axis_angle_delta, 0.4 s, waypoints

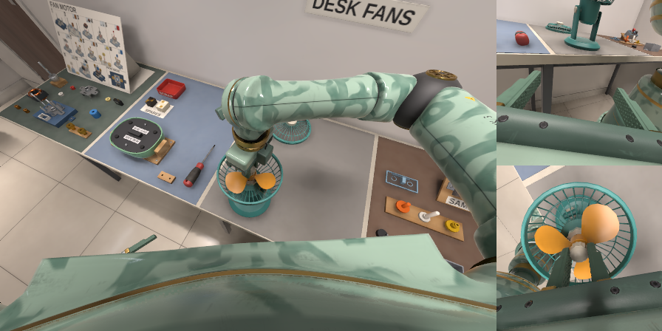R 333 -22 212, 0 0 -100, 80 -60 0, 25. L 162 256 10, 55 -84 -7, -84 -54 -4, 110. Base. Camera 109 -4 625, 49 -3 -87, -6 -100 0

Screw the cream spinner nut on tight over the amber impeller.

right position: 0.0 0.0 -0.3; rotation: 0.00 0.00 -1.00 48.3; gripper: 0.0
left position: 0.0 0.0 0.0
base: 0.0 0.0 0.0
